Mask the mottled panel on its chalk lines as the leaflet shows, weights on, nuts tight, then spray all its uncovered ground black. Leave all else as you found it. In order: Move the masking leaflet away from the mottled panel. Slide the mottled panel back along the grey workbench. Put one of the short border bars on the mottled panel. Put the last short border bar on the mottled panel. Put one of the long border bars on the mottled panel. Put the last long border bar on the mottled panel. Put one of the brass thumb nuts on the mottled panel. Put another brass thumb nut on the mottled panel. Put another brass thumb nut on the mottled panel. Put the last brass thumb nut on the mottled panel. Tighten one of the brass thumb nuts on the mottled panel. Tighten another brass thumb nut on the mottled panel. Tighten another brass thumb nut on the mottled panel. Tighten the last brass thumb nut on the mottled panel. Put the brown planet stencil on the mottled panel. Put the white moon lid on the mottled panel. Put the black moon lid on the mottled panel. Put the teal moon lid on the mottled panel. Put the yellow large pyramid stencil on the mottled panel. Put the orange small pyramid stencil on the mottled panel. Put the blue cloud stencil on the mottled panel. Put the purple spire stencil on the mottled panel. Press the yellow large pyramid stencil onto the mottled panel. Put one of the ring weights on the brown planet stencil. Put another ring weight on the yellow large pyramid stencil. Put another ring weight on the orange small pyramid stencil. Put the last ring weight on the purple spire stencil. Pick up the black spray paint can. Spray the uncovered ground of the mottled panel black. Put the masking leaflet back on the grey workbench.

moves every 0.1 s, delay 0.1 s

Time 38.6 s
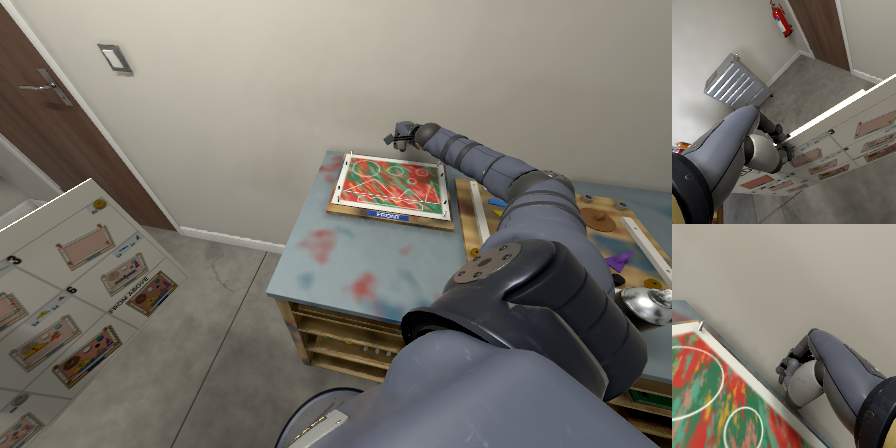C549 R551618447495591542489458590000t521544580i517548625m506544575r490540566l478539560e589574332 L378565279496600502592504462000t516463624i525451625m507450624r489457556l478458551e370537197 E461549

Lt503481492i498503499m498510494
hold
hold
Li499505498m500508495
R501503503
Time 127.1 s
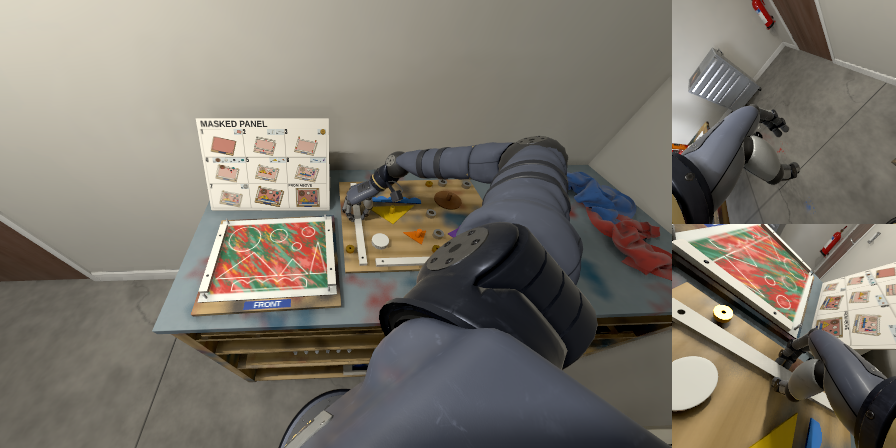C549 R515649389500600500400500496018t515528624i524560625m507561625r491540559l479540554e583562341 L340577243507600498598493479052t515487624i524420625m506420625r490460566l479460559e380545162 E454549

hold
Rr499501499l500501499
R500497500
R500486500
R499473500r500501499l500501499
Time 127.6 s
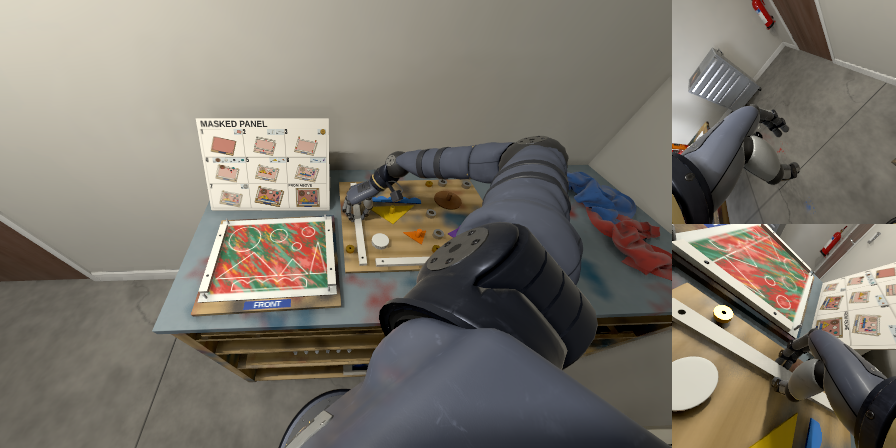C549 R515648389500600500400500496018t515528624i523561625m506561625r490541557l479541552e583562341 L340577243507600498598493479052t515487624i524420625m506420625r490460566l479460559e380545162 E454549

R495458499501503500500
R488452499500507500500
R476464498500516500500
R465481498500524500500
R461492498500526500500
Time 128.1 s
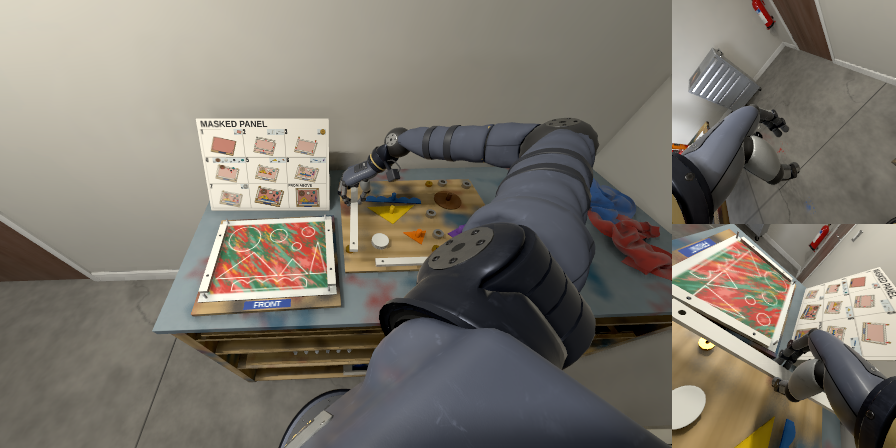C549 R509629389501600501400501509018t515528624i523561625m506561625r490542556l478542551e586553339 L340577243507600498598493479052t515487624i524420625m506420625r490460566l479460559e379545162 E454549

R460497499500526500500
R461500498500526501500
R461500498500526501500
R460500498500527500500
R458499498500528500500
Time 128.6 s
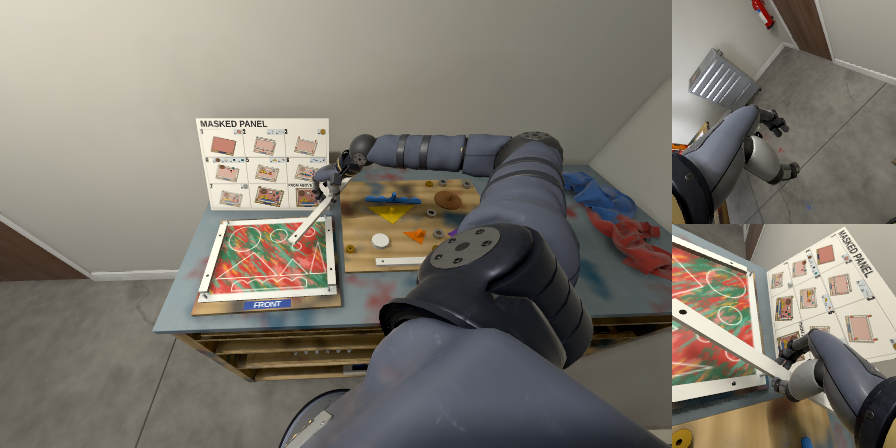C549 R488627387500600500416501555018t515528624i523561625m506561625r490542556l478542551e579563343 L340577243507600498598493479052t515487624i524420625m506420625r490460566l479460559e380545162 E454549

R458499499501529500500
R458500499501529500500e451530513
R458500498500529500500
R458500497500528500500
R460508497500527499500
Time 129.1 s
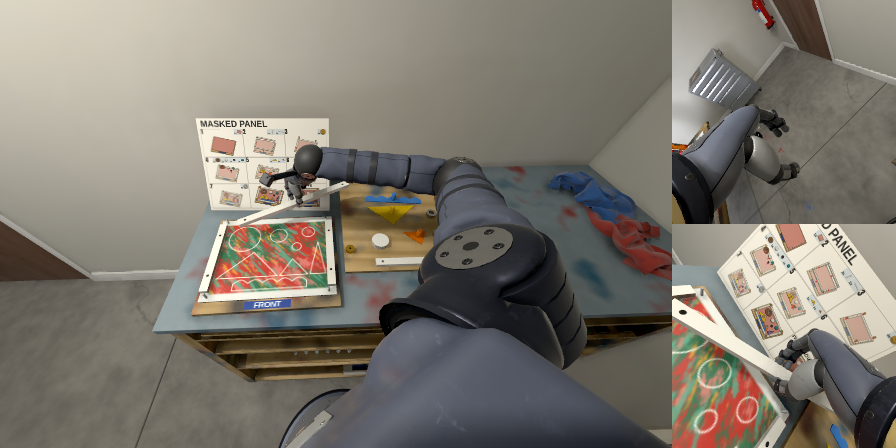C549 R464627387499600500456500590018t515528624i523561625m506561625r490542556l478542551e556580349 L340577243507600498598493479052t515487624i524420625m506420625r490460566l479460559e380545162 E454549

R463518498500525499500
R473524498500518499500
R487525498500509499500
R498518499
R501507500501501500500
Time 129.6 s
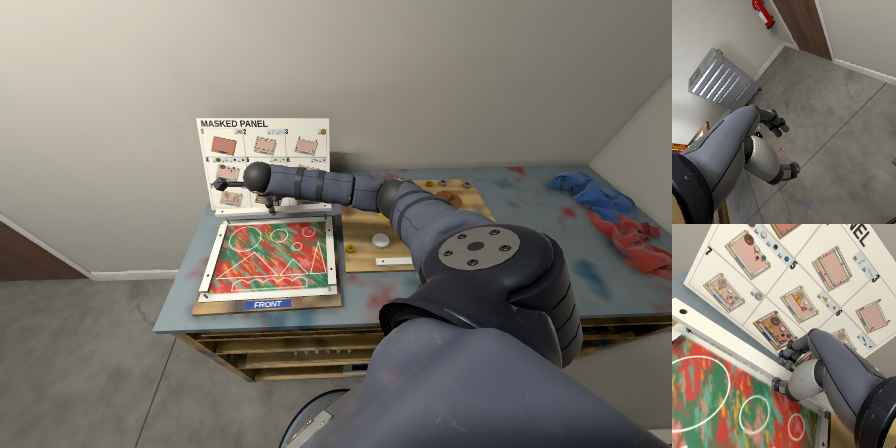C549 R448636386500600500492500600018t515528624i523561625m506561625r490542556l478542551e531590348 L340577243507600498598492479052t515487624i524420625m506420625r490460566l479460559e380545162 E454549

hold
R500500499
Rt500510498r500501499
hold
hold
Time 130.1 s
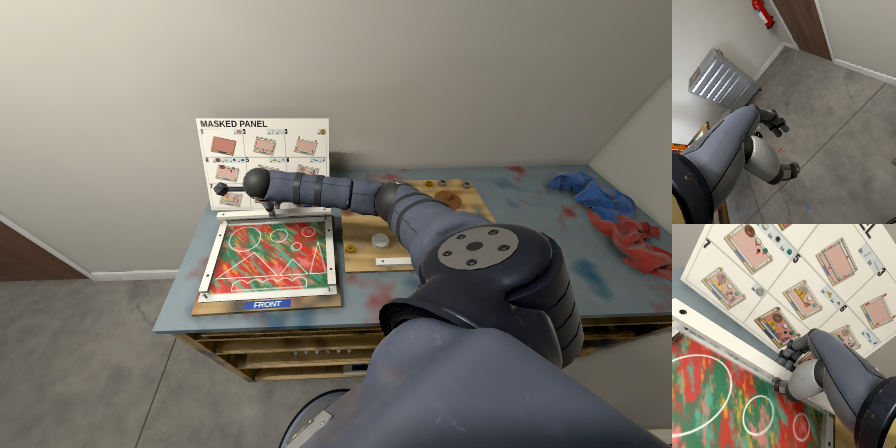C549 R448638385500600501493499600018t515528624i523561625m506561625r490542556l478542551e530591347 L340577243507600498598492479052t515487624i524420625m506420625r490460566l479460559e380545162 E454549

hold
hold
hold
hold
hold
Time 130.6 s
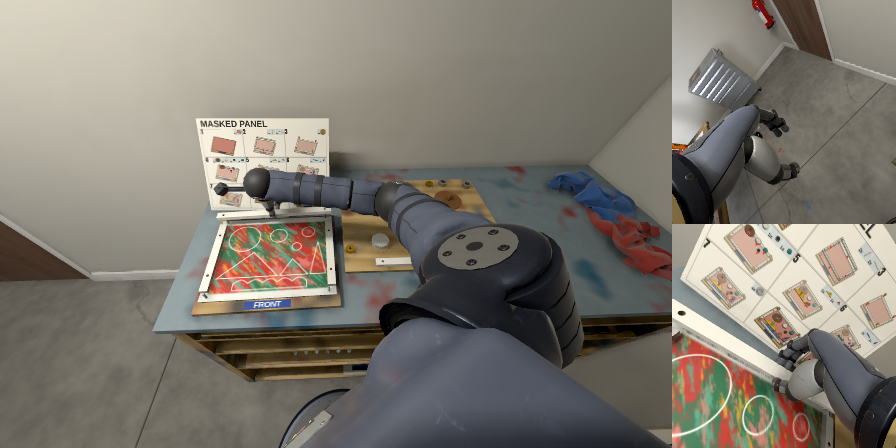C549 R448638385500600501493499600018t515528624i523560625m506561625r490543556l478542551e530591347 L340577243507600498598493479052t515487624i524420625m506420625r490460566l479460559e380545162 E454549

hold
hold
hold
hold
hold
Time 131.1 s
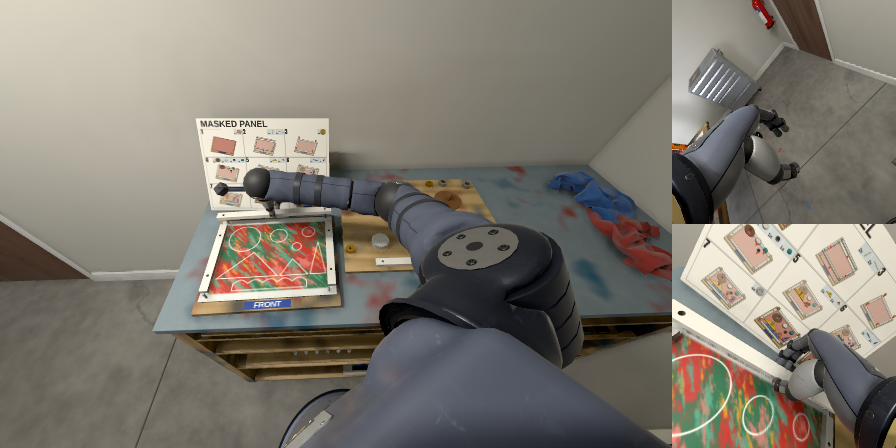C549 R448638385500600501493499600018t515528624i523560625m506561625r490543556l478542551e530591347 L340577243507600498598493479052t515487624i524420625m506420625r490460566l479460559e380545162 E454549

hold
hold
hold
hold
hold
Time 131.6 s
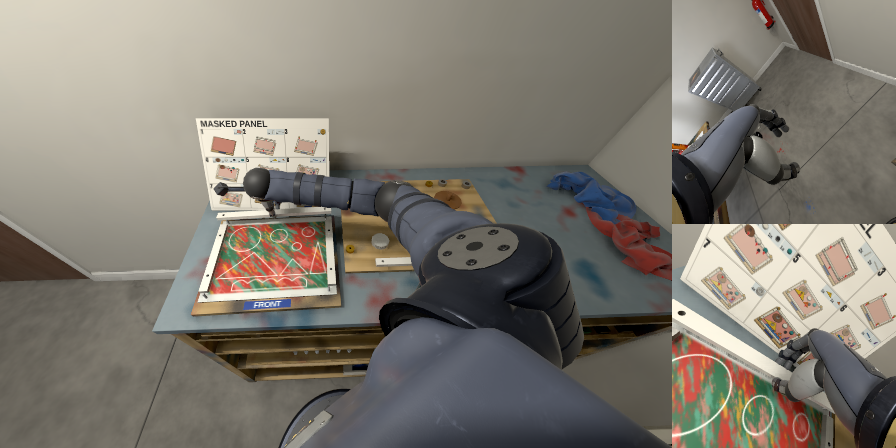C549 R448638385500600501493499600018t515528624i523560625m506561625r490543556l478542551e530591347 L340577243507600498598493479052t515487624i524420625m506420625r490460566l479460559e380545162 E454549

hold
hold
hold
hold
R501504501499500501500
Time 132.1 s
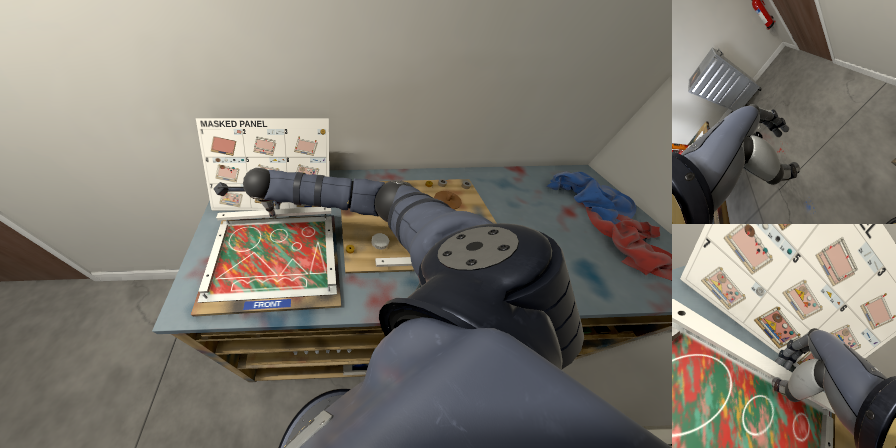C549 R448638385500600501493499600018t515528624i523560625m506561625r490543556l478542551e530591347 L340577243507600498598493479052t515487624i524420625m506420625r490460566l479460559e380545162 E454549

R502508502499500503500
R502509502
R501507501
R500506500
R500505500
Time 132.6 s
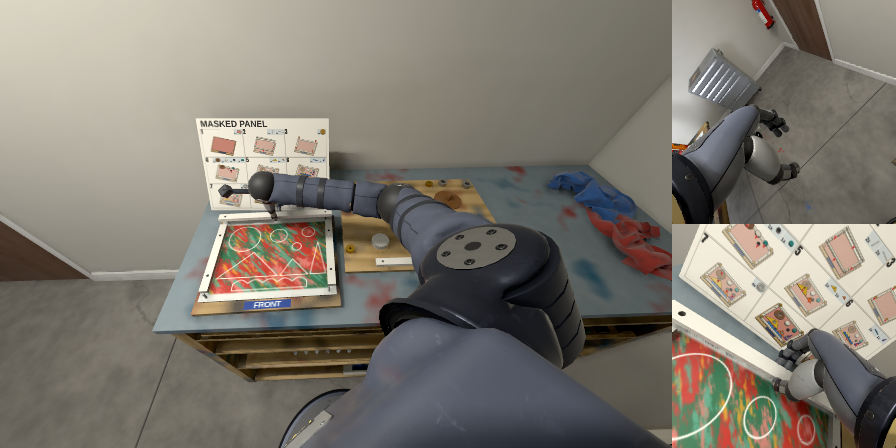C549 R448641386498600500493500600018t515528624i523560625m506561625r490543556l478542551e532593347 L340577243507600498598493479052t515487624i524420625m506420625r490460566l479460559e380545162 E454549

R500503500
hold
hold
hold
hold
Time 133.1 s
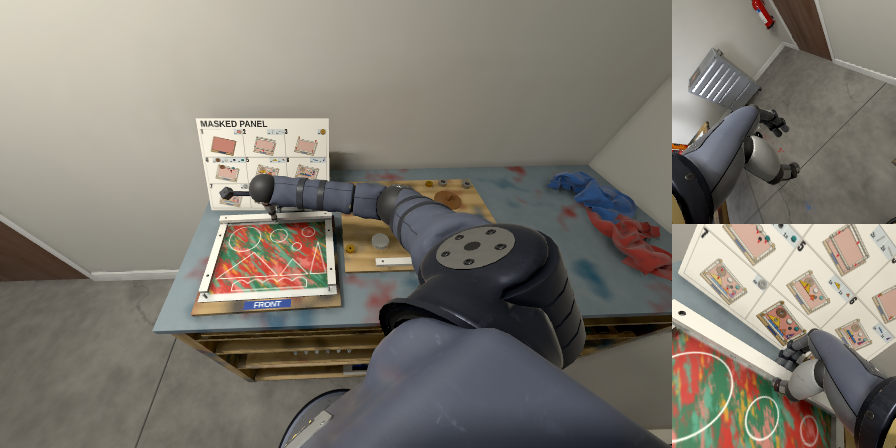C549 R448643386498600500493500600018t515528624i523560625m506561625r490543556l478542551e532593346 L340577243507600498598493479052t515487624i524420625m506420625r490460566l479460559e380545162 E454549

hold
hold
hold
hold
hold
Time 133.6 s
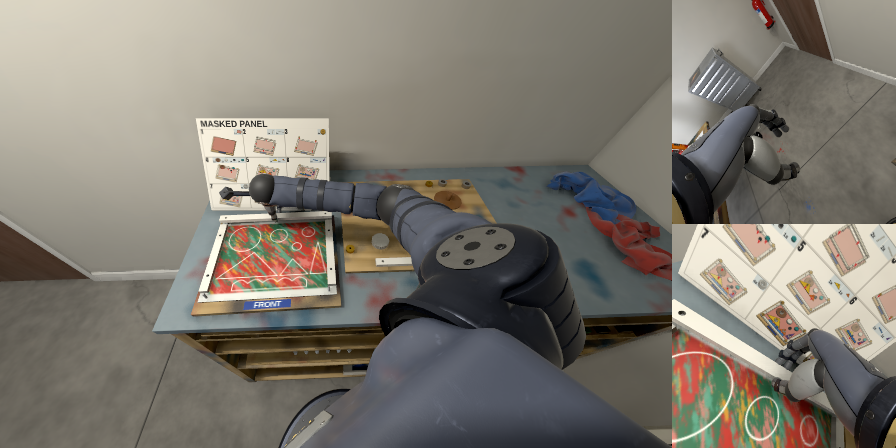C549 R448643386498600500493500600018t515528624i523560625m506561625r490543556l478542551e532593346 L340577243507600498598493479052t515487624i524420625m506420625r490460566l479460559e380545162 E454549

hold
hold
hold
hold
R500506500
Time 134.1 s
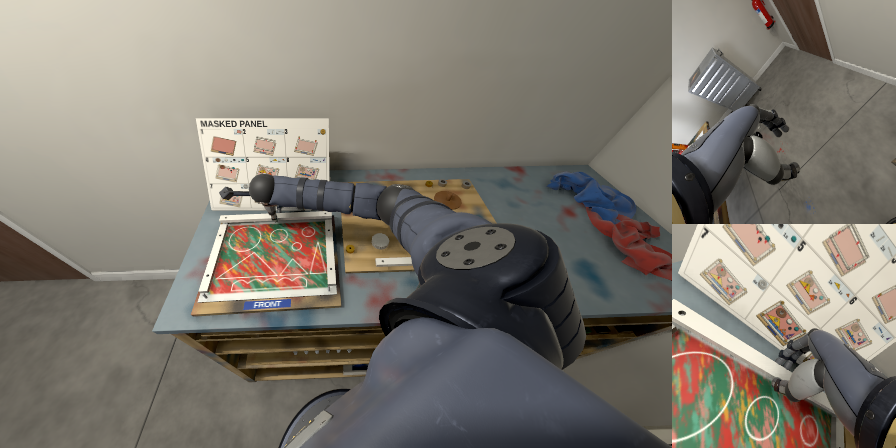C549 R448643386498600500493500600018t515528624i523560625m506561625r490543556l478542551e532593346 L340577243507600498598493479052t515487624i524420625m506420625r490460566l479460559e380545162 E454549

R500512500
R500511499
R500506499t500508498i500496499m500496499
Rt500503500i500499500m500499500
R500501500t500499500i500501500m500501500
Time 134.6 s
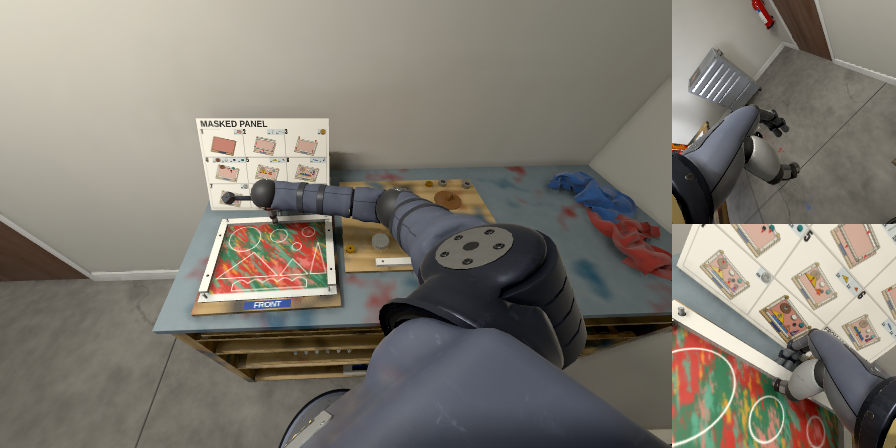C549 R448647386498600500493500600018t515528624i523560625m506560625r490543556l478542551e531595345 L340577243507600498598493479052t515487624i524420625m506420625r490460566l479460559e380545162 E454549

Rt500498500i500502500m500502500
Rt500497500i500503500m500503500
Rt500496500i500505500m500504500
Rt500493500i500508500m500508500r500498504l500499504
Rt501493500r500499503l500499503
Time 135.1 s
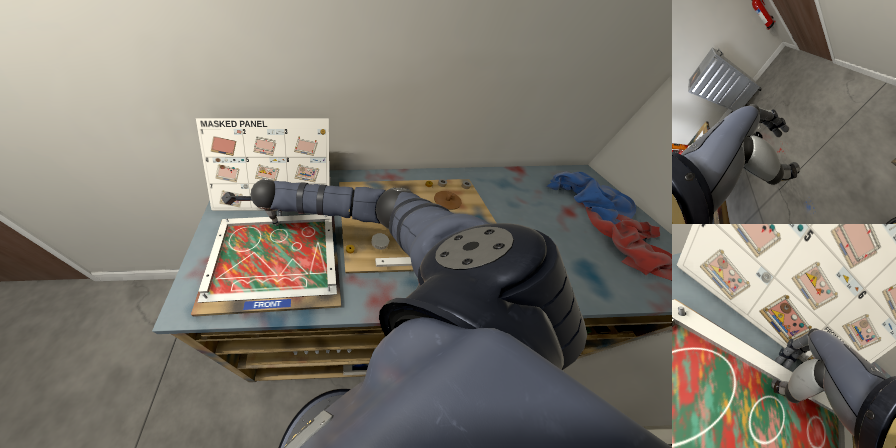C549 R448647386498600500493500600024t515525624i524564626m506564626r490543556l478542551e531595345 L340577243507600498598493479052t515487624i524420625m506420625r490460566l479460559e380545162 E454549

Rt501494500r500498507l501498506
Rr500499504l500499503
R500498500l500500503
R500488500r500500502l500500502e501493504
R502475500501499500500t500505500i500499500m500499500r500500504l501499503e504488507
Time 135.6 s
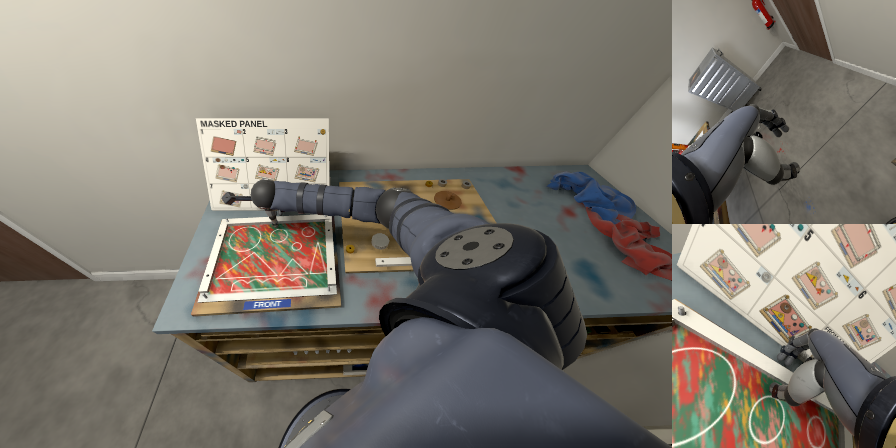C549 R448647386498600499493500600037t515518624i524571626m506571626r490540562l478540557e531595345 L340577243507600498598493479052t515487624i524420625m506420625r490460566l479460559e380545162 E454549

R509463502500495500500i500497499m500497499r500500503l501499502
R519458504500489500500t500504500i500499500m500499500
R532468507500481500500t500503500i500498500m500498500
R542482510500475500500t500506499i500497500m500497499r500500498l500501498
R546492511499472500500t499501500i500501500m500501500r500500501l500500501
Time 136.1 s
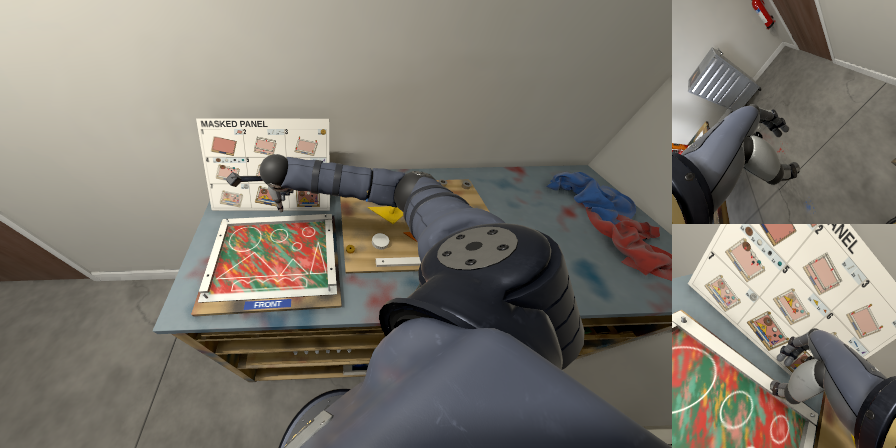C549 R456630388498600500476499597031t516523624i524569625m506569625r490540566l479539559e544586350 L340578243507600498598492479052t515487624i524420625m506420625r490460566l479460559e380545162 E454549

R546497510499472500500i500502500m500502500r500500501l500500501
R545499508500472500500i500502500
R544500505500471500500t500499500
R543500503500471500500
R543500501500472500500
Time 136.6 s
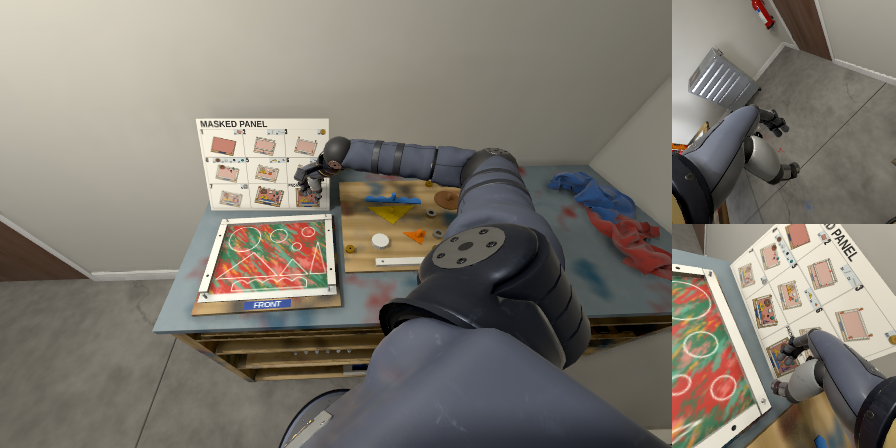C549 R481628392499600499430500571030t515524624i524569625m506570625r490540566l479539560e573570346 L340577243507600498598492479052t515487624i524420625m506420625r490460566l479460559e380545162 E454549

R542500499499473500500
R541501498499474500500
R540501496500473501500
R539500493500472501500
R539500491500472500500
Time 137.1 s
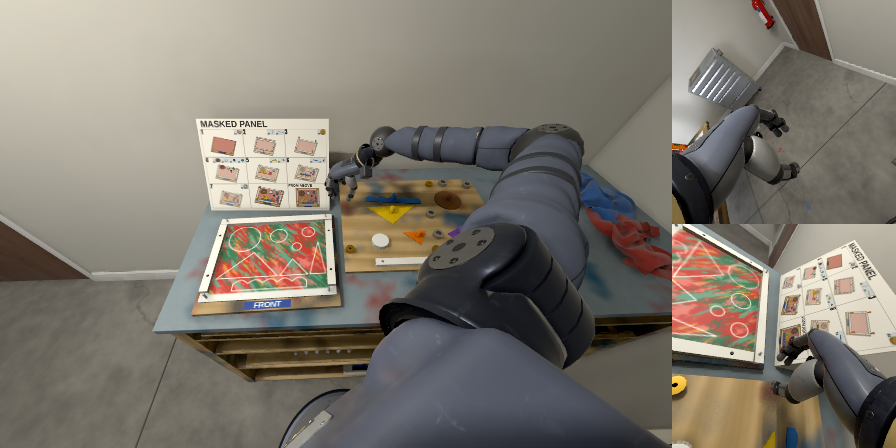C549 R503628391500600499404500527030t515524624i524569625m506570625r490540566l479539560e585555339 L340577243507600498598492479052t515487624i524420625m506420625r490460566l479460559e380545162 E454549

R539500490499472500500
R539501488499472500500
R538501486500471500500
R538501484500471499500
R538501483499472499500
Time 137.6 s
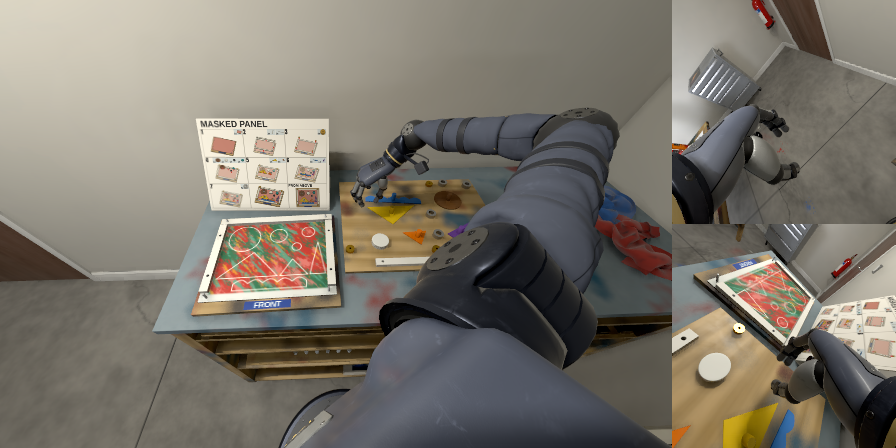C549 R524627386499600500403499474030t515524624i524569625m506570625r490540566l479539560e589548337 L340577243507600498598493479052t515487624i524420625m506420625r490460566l479460559e380545162 E454549

R537501481499472499500
R536501478499472499500
R536501476499472499500
R535501474500471499500
R534501471500471499500e506488492
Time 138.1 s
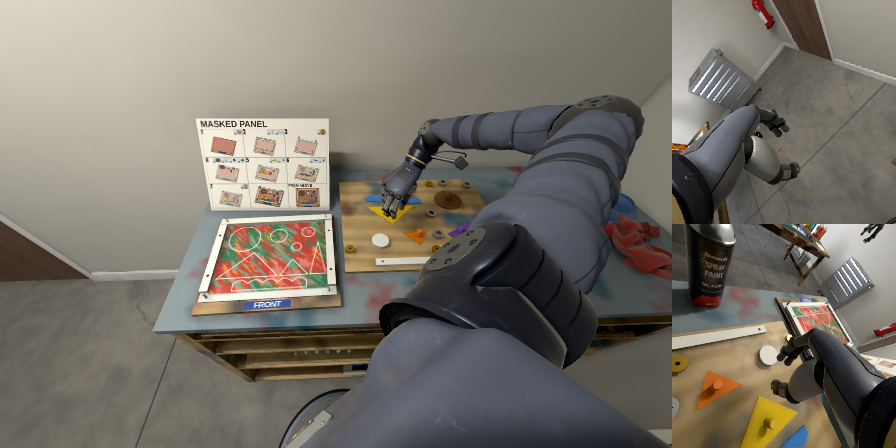C549 R544627375500600500429500429030t515524624i524569625m506570625r490540566l479539560e591543334 L340577243507600498598493479052t515487624i524420625m506420625r490460566l479460559e380545162 E454549

R533501469499472499500
R533502467499472500500
R533504465499472500500
R530509466500473499500
R528515469500475499500
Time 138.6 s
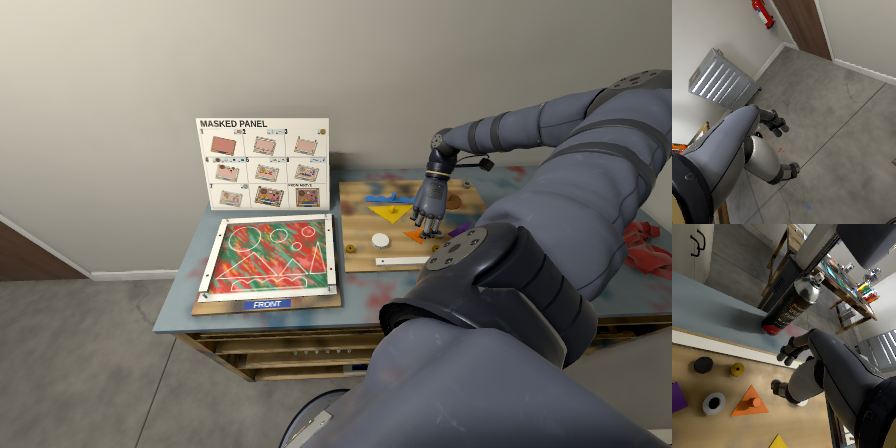C549 R562628358499600500476500403030t515524624i524569625m506570625r490540566l479539560e594533329 L340577243507600498598493479052t515487624i524420625m506420625r490460566l479460559e380545162 E454549

R520519478499482500500
R511519489499490500500
R504513496
R501505499500499499500
hold
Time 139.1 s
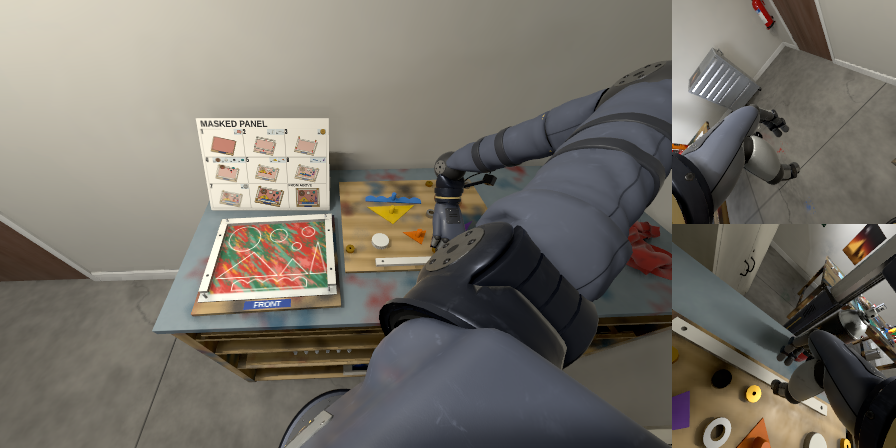C549 R571636348499600500504500400030t515524624i524569625m506570625r490540566l479539560e594532328 L340577243507600498598493479052t515487624i524420625m506420625r490460566l479460559e380545162 E454549

hold
hold
hold
hold
hold
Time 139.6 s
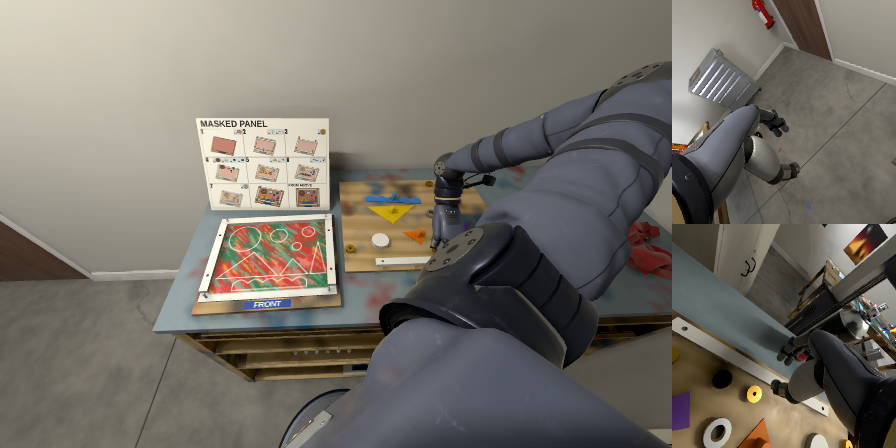C549 R571637348500600500504500400030t515524624i524569625m506570625r490540566l479539560e594532328 L340577243507600498598493479052t515487624i524420625m506420625r490460566l479460559e380545162 E454549

hold
R500509500
R500518499
R501522499
R501522499
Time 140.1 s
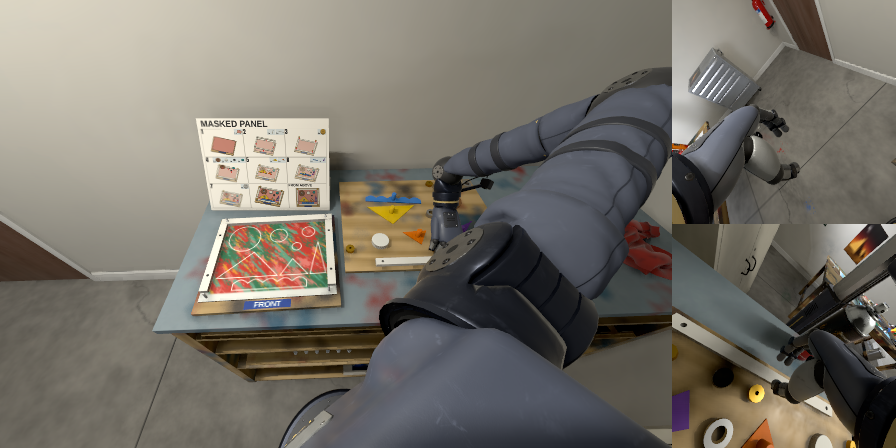C549 R571640348500600500504500400030t515524624i524569625m506570625r490540566l479539560e594534330 L340577243507600498598493479052t515487624i524420625m506420625r490460566l479460559e380545162 E454549

R500517500
R500512500
R500507500
hold
hold
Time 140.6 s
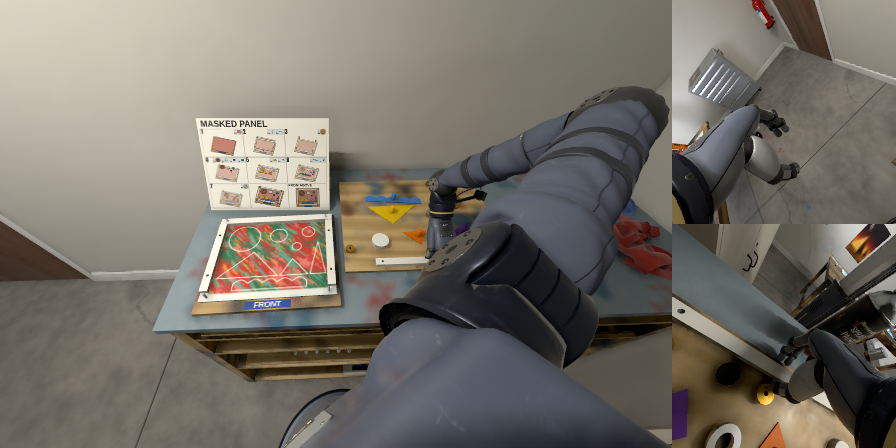C549 R571649348500600500504500400030t515525624i524569625m506570625r490540566l479539560e592540332 L340577243507600498598493479052t515487624i524420625m506420625r490460566l479460559e380545162 E454549

R500500500500500501500t500503500i500496500m500496500
Rt500504500i500495500m500495500
Rt500504500i500495500m500495500
Rt500504500i500495500m500495500
Rt500504500i500495500m500495500
